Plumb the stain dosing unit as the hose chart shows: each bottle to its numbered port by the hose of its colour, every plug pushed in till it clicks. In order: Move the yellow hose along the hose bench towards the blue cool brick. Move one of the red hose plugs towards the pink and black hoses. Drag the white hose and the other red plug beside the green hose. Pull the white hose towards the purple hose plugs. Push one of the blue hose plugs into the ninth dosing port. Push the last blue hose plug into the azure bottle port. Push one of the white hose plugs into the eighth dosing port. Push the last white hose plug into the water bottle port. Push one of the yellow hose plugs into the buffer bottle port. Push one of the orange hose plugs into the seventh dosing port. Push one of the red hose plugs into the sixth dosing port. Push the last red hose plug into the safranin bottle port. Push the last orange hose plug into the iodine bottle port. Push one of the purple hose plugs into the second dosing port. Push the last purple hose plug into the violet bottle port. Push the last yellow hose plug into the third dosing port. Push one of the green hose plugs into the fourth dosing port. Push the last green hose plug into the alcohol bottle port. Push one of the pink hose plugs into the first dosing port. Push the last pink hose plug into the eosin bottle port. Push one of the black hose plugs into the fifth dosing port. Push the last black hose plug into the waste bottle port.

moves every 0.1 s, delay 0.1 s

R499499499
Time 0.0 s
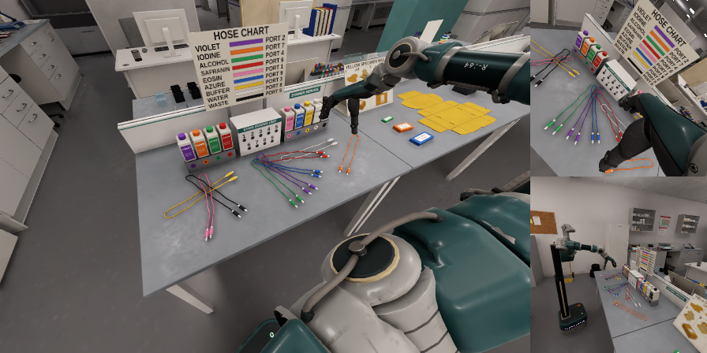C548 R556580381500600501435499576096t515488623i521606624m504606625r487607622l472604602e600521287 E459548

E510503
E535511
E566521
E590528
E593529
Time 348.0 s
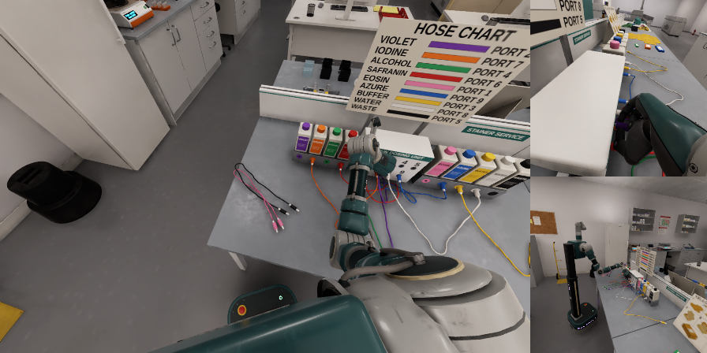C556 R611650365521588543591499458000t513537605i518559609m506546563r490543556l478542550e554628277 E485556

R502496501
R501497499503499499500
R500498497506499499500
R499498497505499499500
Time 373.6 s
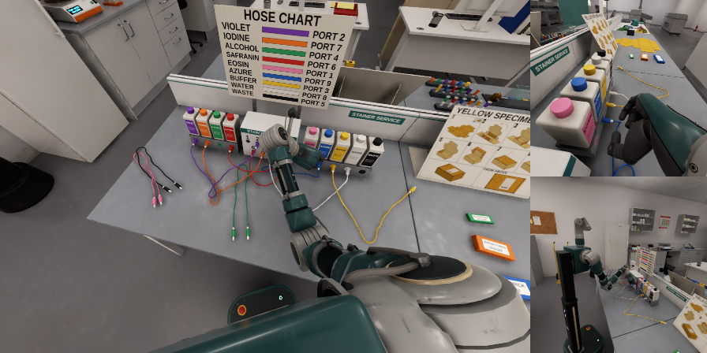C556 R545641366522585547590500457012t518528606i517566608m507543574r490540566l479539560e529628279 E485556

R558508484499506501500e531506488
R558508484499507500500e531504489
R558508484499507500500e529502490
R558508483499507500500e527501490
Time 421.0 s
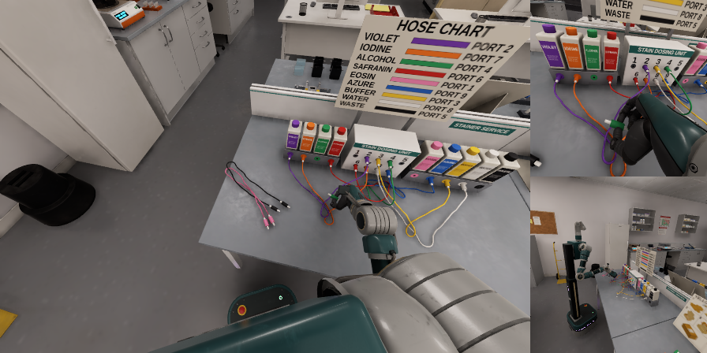C556 R561653330463588529564501577001t518535606i519557607m507545562r490543556l478542551e561627214 E485556

R489501523500531499500e478516535
R489501524500532499500e482514540
R489502526500532500500e487511547
R489503529500532500500e490508554
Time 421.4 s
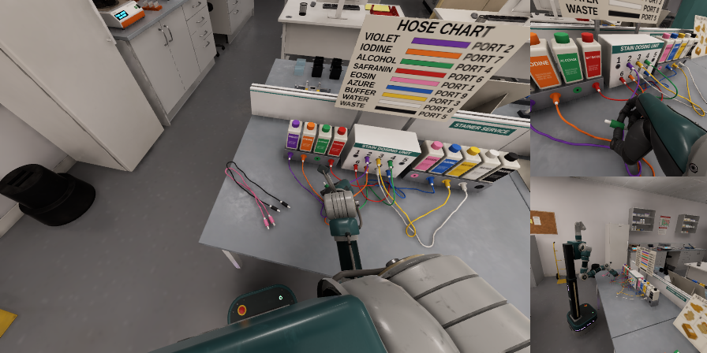C556 R558654340479588542590501543001t518535606i519557607m507545562r490543556l478542551e551633228 E485556

R489506533500531499500e492504561
R489509537500531499500e493499567
R490514541500529500500e495493570
R493518542501525500500e490489566
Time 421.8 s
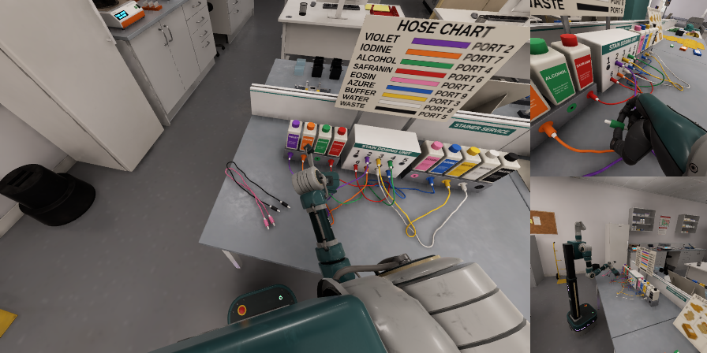C556 R554656353500588547600500500001t518535606i519557607m507545562r490543556l478542551e548635251 E485556

R498519535500516500500e489489548
R500518525500507500500
R501512512
hold
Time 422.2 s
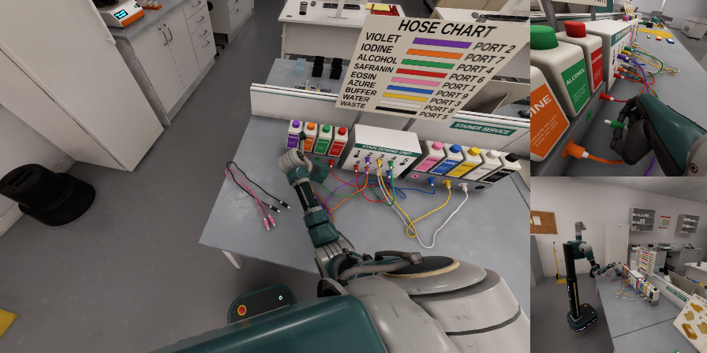C556 R554664367512588546597500475001t518535606i519557607m507545562r490543556l478542551e544631271 E485556

Rt503514492i502487492
Rt502510495i501491495
Rt502507497i500493497
Ri501493497
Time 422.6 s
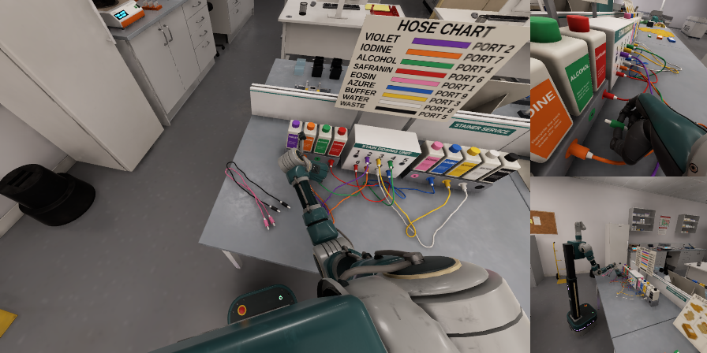C556 R554665369512588546597500475001t518535606i519557607m507545562r490543556l478542551e544631272 E485556

hold
hold
hold
hold
R500498498
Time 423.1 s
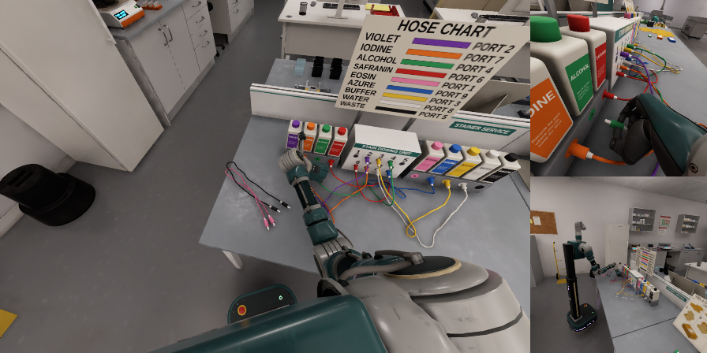C556 R554665369512588546597500475002t518535606i518558608m507545562r490543556l478542551e544631272 E485556

hold
hold
hold
hold
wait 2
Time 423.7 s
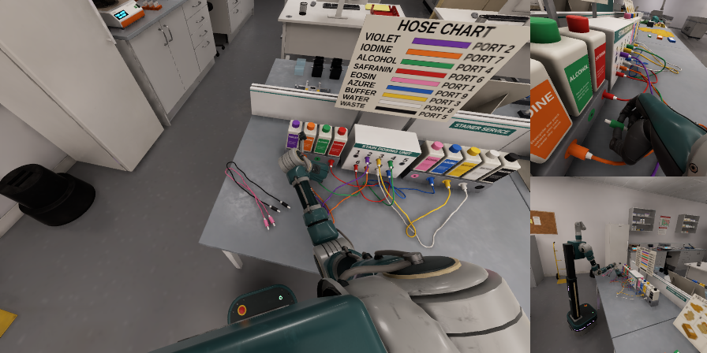C556 R554665369512588546597500475002t518535606i518558608m507545562r490543556l478542551e544631272 E485556

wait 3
R501500504
R503501509e507496511
R504500511500499500500e511494514
R504500510e510494513
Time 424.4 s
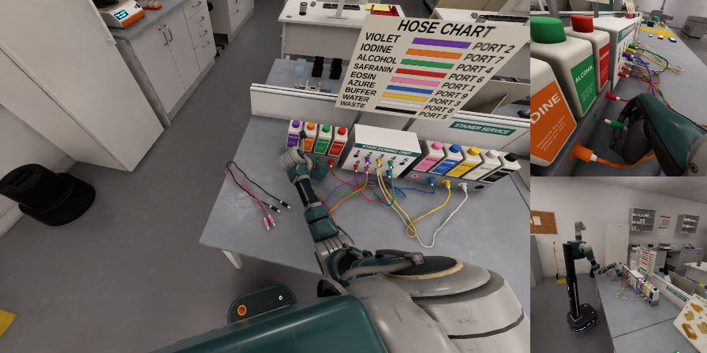C556 R555665371512588546597500475002t518535606i518558608m507545562r490543556l478542551e545630274 E485556

R502499508e504495510
R501499506
R500499505
R501499505
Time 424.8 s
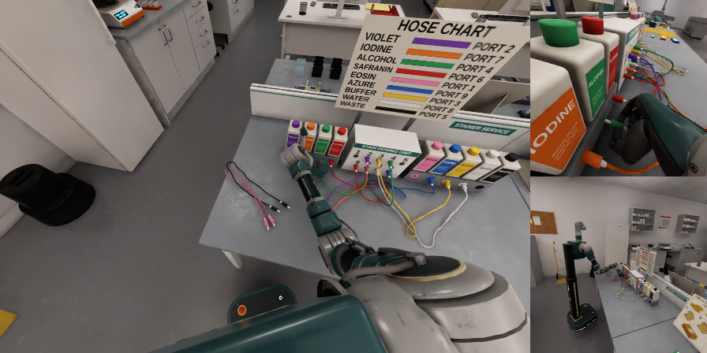C556 R556666375512588546597500476002t518535606i518558608m507545562r490543556l478542551e547628278 E485556

R501499505
R501499504
hold
Rt502509496i502491495
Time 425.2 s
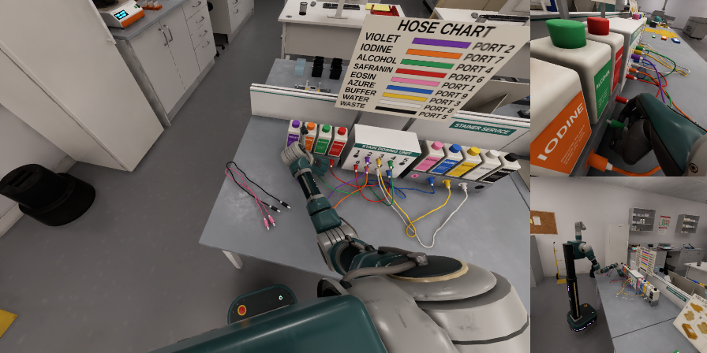C556 R557666376511588546597500476002t518535606i518558608m507545562r490543556l478542551e547627280 E485556

Rt502511495i502489494
Rt502512494i502488492
Rt502514493i503487492
Rt502515492i502485490
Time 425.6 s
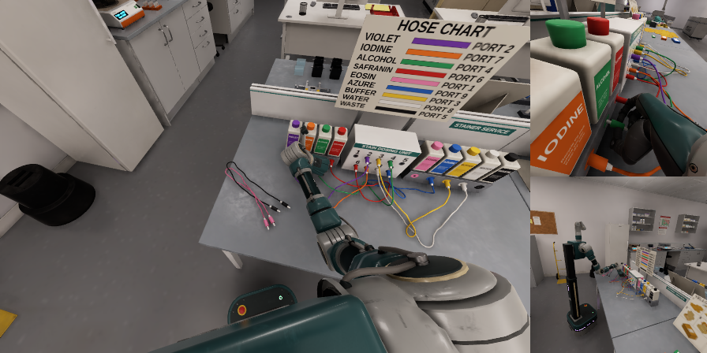C556 R557666376512588546597500476001t518535606i522558608m507545562r490543556l478542551e547627280 E485556

Rt503516492i500483489
Ri503484490
hold
Rt504519489i504482488m500500501
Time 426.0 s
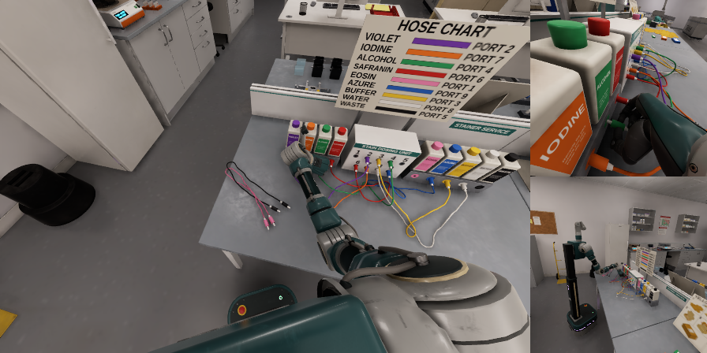C556 R557666377511588546597500476001t517535606i518557607m507545562r490543556l478542551e547627280 E485556

R499497500500501499500t505525483i506477482
R499495501500502499500t505526482i506476481
R499495502500503500500
R499495503501505500500t505526482
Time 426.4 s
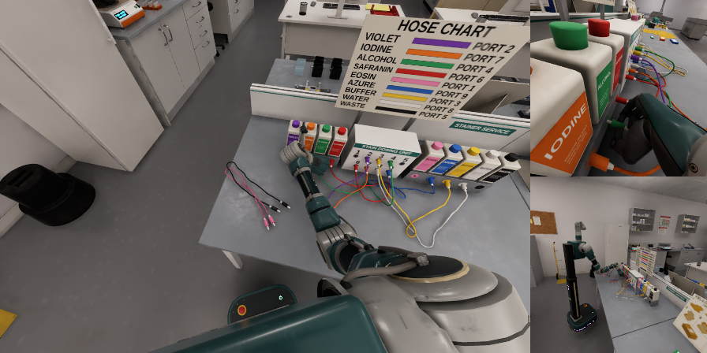C556 R556665377513588546597499474001t517536606i518558607m507545563r490543556l478542551e546627280 E485556

R499496506501506500500
R500495508501507500500
R500495509501508500500
R500495510501507500500
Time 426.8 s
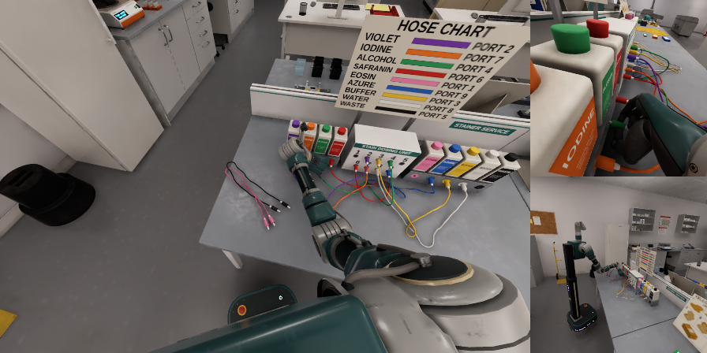C556 R556665378516588544594500466000t516536606i518558608m507545563r490543556l478542551e543626284 E485556

R500495510501505500500
R501495510
R502496510501501499500
R502497510
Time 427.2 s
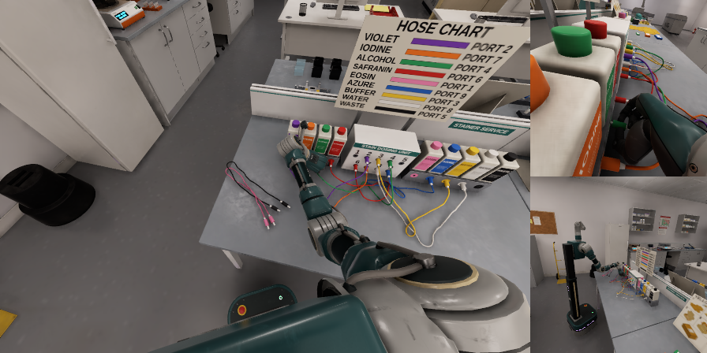C556 R556665380519588543592500460000t515537605i518559608m507545563r490543556l478542551e541624288 E485556

R503496509
R504496509
R504495508
R504495506
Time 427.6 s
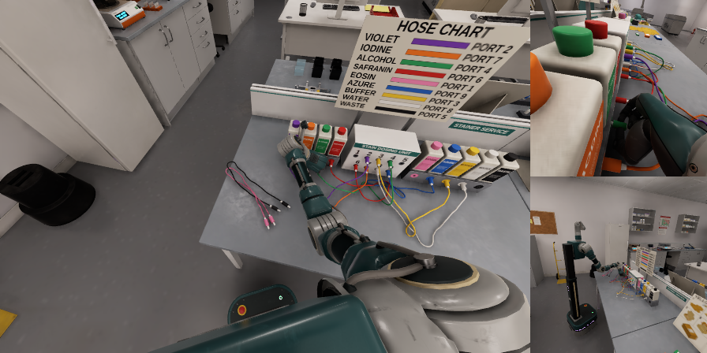C556 R557665380520588543592499460000t514537605i518558608m507545563r490543556l478542551e541624289 E485556

R502496503504499499500t507525482m500500499
R500497499506498499500
R500497499505499499500
Rt508526481i506474480
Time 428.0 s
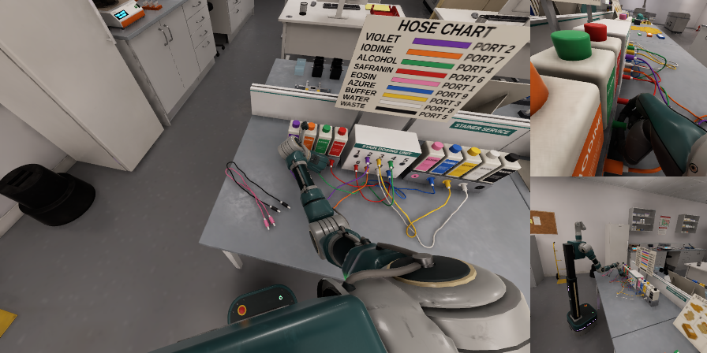C556 R557665380519586547592500462000t514537606i518558608m507545562r490543556l478542551e542625286 E485556

hold
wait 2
R500498499t507524483i505476482m500499501r500500501l500500501
Rt505512492i502487491m500499505r500498503
R499499499t504497499i500502498m500498508r500499505l501498504
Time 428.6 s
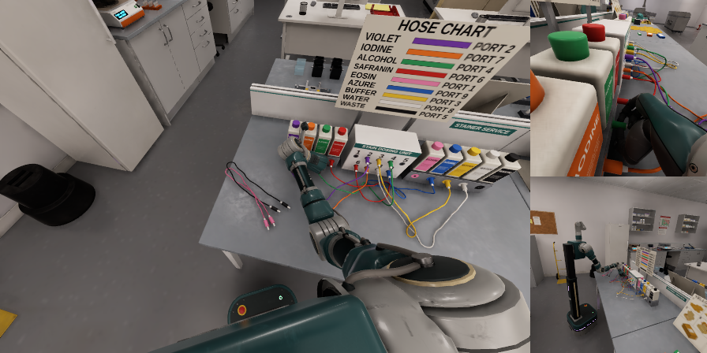C556 R557665379520586548592500461000t514537606i519558608m507545563r490543556l478542551e542625285 E485556

Rt503491502i497508500m500500506r500498505l501497507
Rt503490502i493509499m499500506r500499505
R499498498500499500500t501492501i495507500m499500505r500499504
R498490495500498500500t500498499i499502500m500500504r500500505l500500502
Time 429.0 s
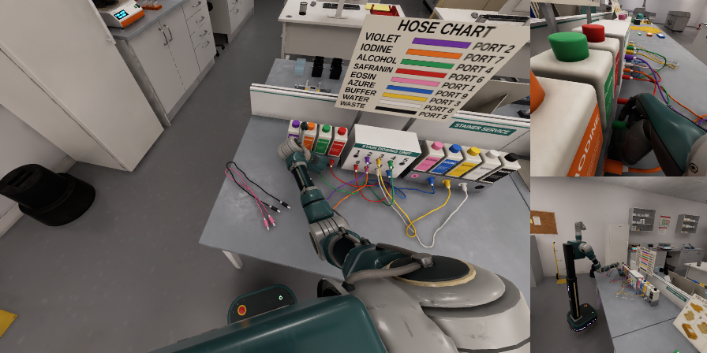C556 R557665380520585548592500461012t518528607i517566607m506544572r490540563l479539558e541625285 E485556

R496481491500495500500i500499500r500500505
R492479488500487500500r500500503e517508482
R487483485500478500500t500501500i500499500r499500500e525510473
R485488483500471500500r500500499e531510468
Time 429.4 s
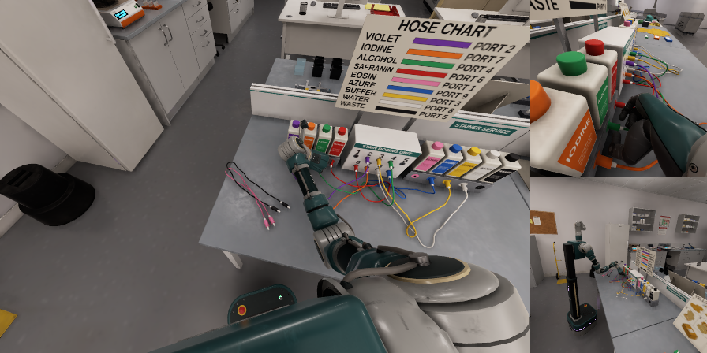C556 R555658376513585550596501473013t517527606i517566607m506544574r490540568l479539559e545627281 E485556

R484490483500468500500e533506467
R485492484499468500500r500500499e536502469
R485494485499468500500e538498473
R486497486500468500500e540494475
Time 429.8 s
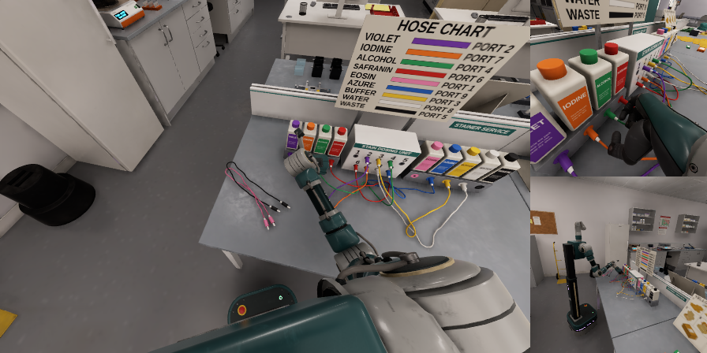C556 R547654370491586550599501517012t517528606i517566608m506544574r490540566l479539559e558630268 E485556

R487498486500467500500e542490478
R487498486500467500500e543485482
R487498487500468500500e544481487
R487499488500468500500
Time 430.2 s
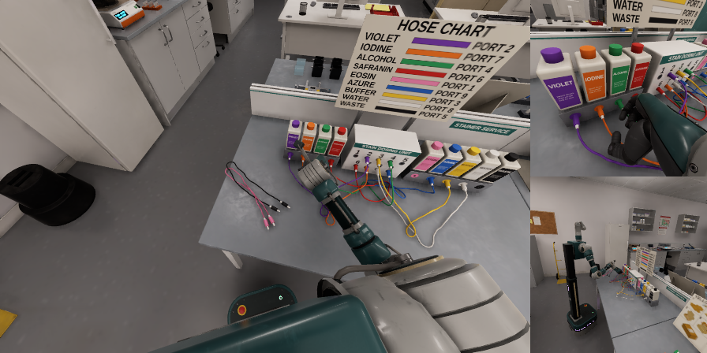C556 R541654365470586541581500559012t517528606i517566608m506544574r490540566l479539559e574626259 E485556

R488500488499467500500
R488499488499467500500
R488499488500468500500
R487499488500468500500
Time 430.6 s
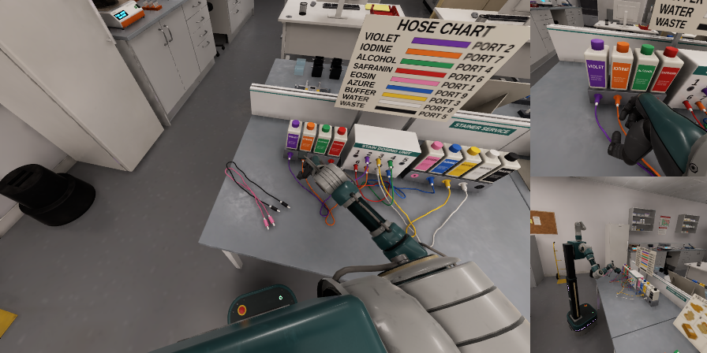C556 R535654360456587522546501589012t517528606i517566608m506544574r490540566l479539559e590616257 E485556

R487500488500468500500
R487499489500467500500
R488499488500467500500
R489498489500468499500
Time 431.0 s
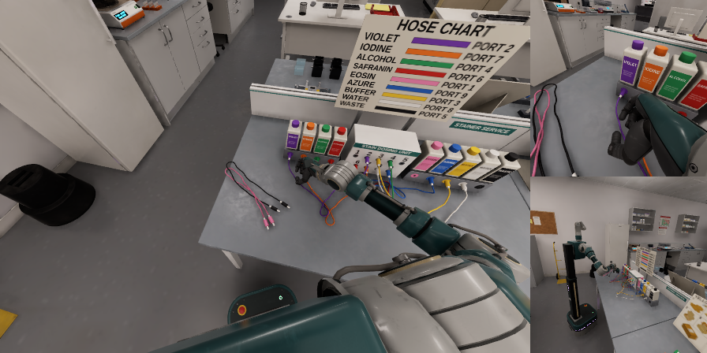C556 R529654354451587500502501600012t517528606i517566608m506544574r490540566l479539559e603601264 E485556

R489499489500469499500
R488499490500469499500
R487499490500468500500
R486497490500467500500
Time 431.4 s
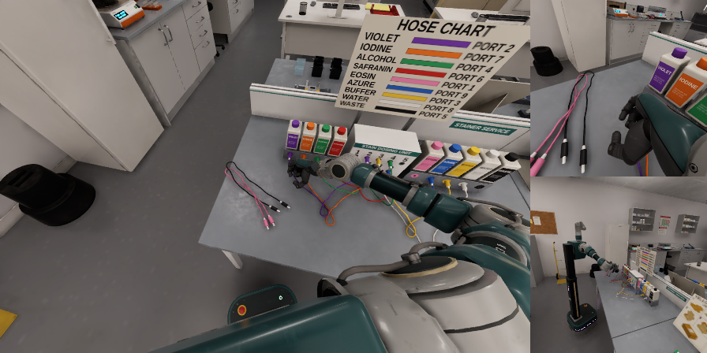C556 R525654348457588479459502591012t517528606i517566608m506544574r490540566l479539559e606589275 E485556

R485498488500467500500
R484498488501467500500
R484499488501467500500
R485499488501467499500
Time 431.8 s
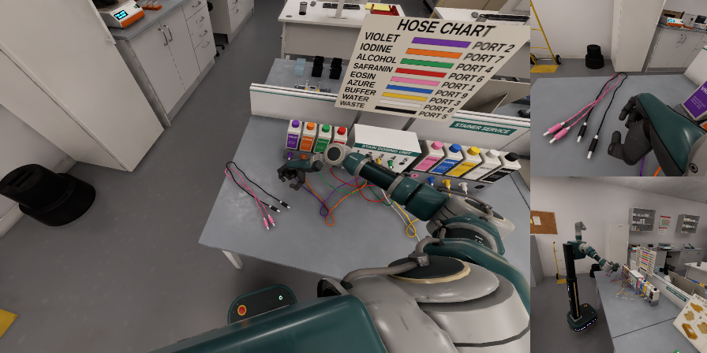C556 R519653343470588463423501564012t517528606i517566608m506544574r490540566l479539559e600593282 E485556

R485499487501468499500
R485499486501468499500
R484499486500467499500
R483500486500467499500
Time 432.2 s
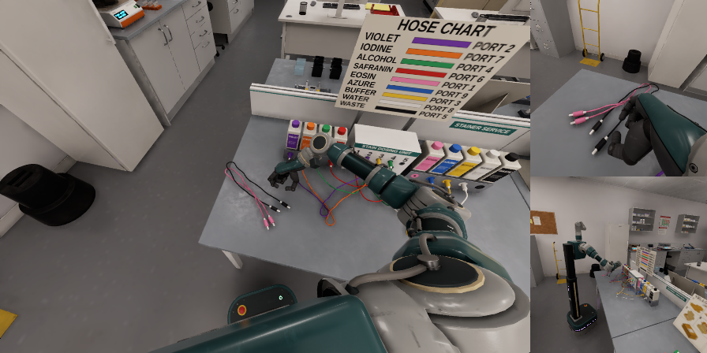C556 R514653338490589455403501523012t517528606i517566608m506544574r490540566l479539559e590598290 E485556

R483500485501468500500
R482501483501468500500
R482501483501469500500
R485506486501475499500
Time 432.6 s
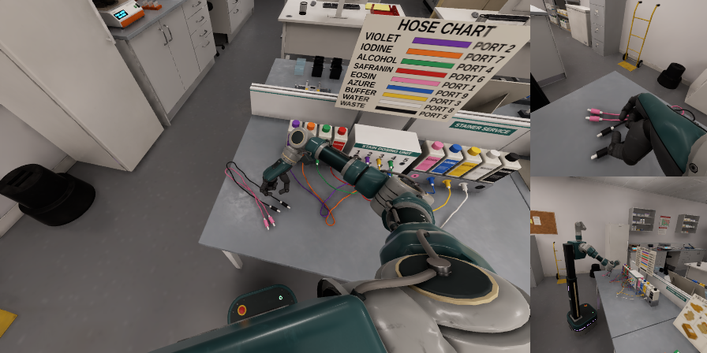C556 R508654332511589456403501477012t517528606i517566608m506544574r490540566l479539559e578601299 E485556

R489510490500482499500
R494509494500490500500
hold
R500500498
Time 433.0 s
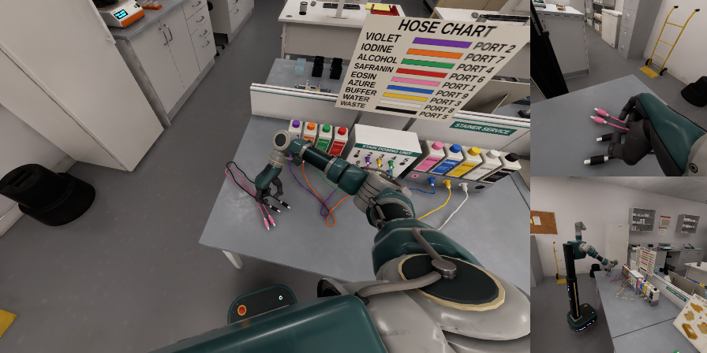C556 R505657329521589460410501456012t517528606i517566608m506544574r490540566l479539559e569602303 E485556

hold
hold
hold
R504507487t499494500i499506500
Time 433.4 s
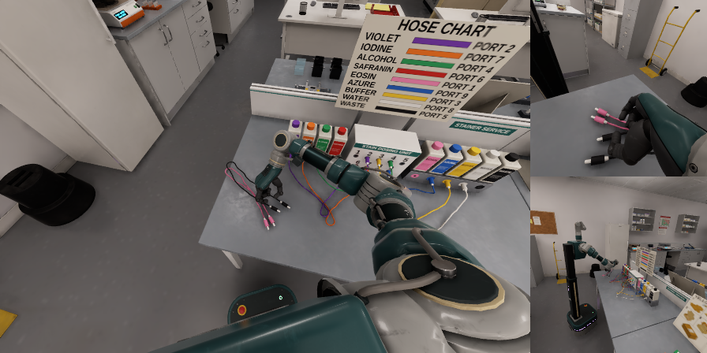C556 R505657329521589460410501456012t517528606i517566608m506544574r490540566l479539559e569602303 E485556

R510515475500499499500t498488502i499511500
R513519471t497485507i498515507
R510519478t498487509i499511508
R505518487500499500500i499508508
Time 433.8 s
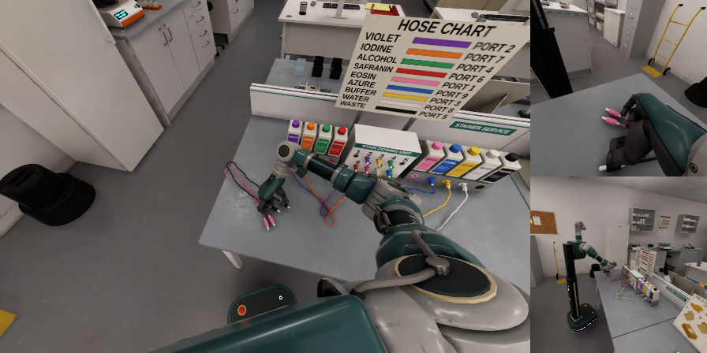C556 R509663321522589460410502456031t515515611i516580612m506544574r490540566l479539559e574604299 E485556

R501517494t500496504
R497513497
R496510496
R493506495
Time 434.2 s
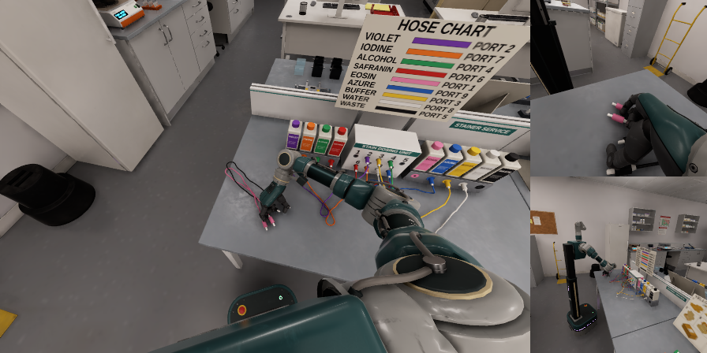C556 R509669318522589460411502455040t515509617i515584618m506544574r490540566l479539559e574606297 E485556

R490502494
R489502493
R490502493i499502500
R493502495
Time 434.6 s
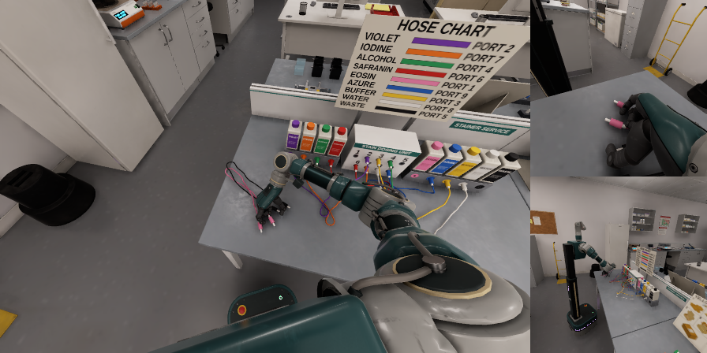C556 R506670317522589460411501455040t515509617i516583617m506544574r490540566l479539559e572608296 E485556

Ri499502500
Ri499503500
hold
Rt500502496i499499496
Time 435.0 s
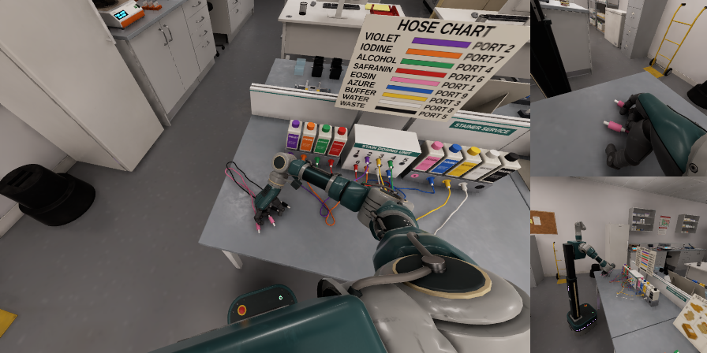C556 R505670316522589460411501455040t515509617i515584617m506544574r490540566l479539559e572608296 E485556

Rt501508490i501492490
R500503498t501512490i501488491
R500504498t501511494i501489495
R500504498t501510498
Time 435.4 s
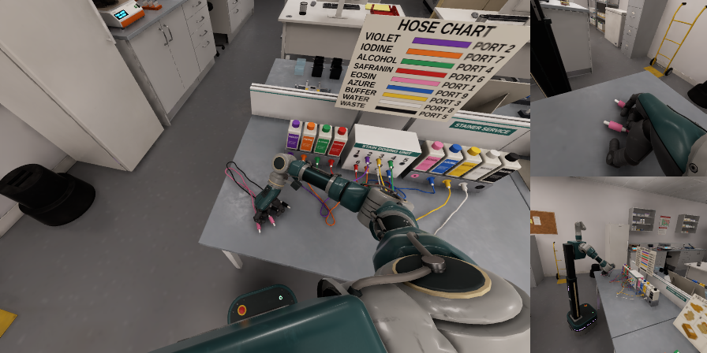C556 R505671316522589460411502455026t516518607i517574608m506544574r490540566l479539559e572608296 E485556

R500504498t501508500i500495500
Rt501504500i500498500
R500501498t500505498i502490496m500500498r500500498l500500499
Rt501516493i504480490m500500497r500500497l501500497
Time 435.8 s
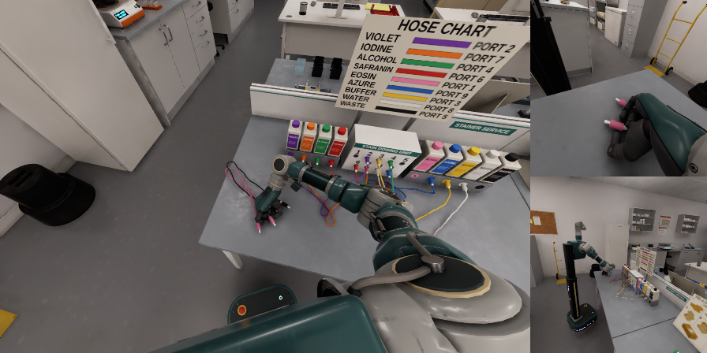C556 R505672316522589460411502455014t517527607i517568607m506544574r490540566l479539559e572609296 E485556

R499500499t503524487i506474484m500500497r500500497
Rt503519491i503484492m500500497r500500497l501501497
Rt502517491i502487496m500500497r500500497
R500500499t500513492i501494502m500500497r500500497l500500498
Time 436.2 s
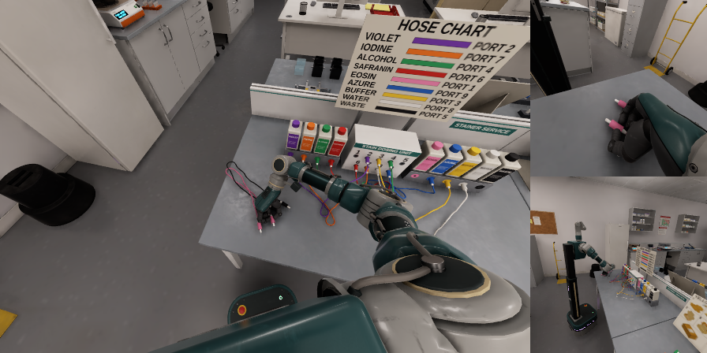C556 R505672316522589460411502455000t519536605i521549596m507544570r490540562l479540556e571609296 E485556

R500503498t500505497i499501508m500500497r500500497l500500498
R500505499t499493502i497515511m500500502r500500502l500500502e500498501
Rt499490503i496519511m500500506r500500503l500499503
R501506498i495523511
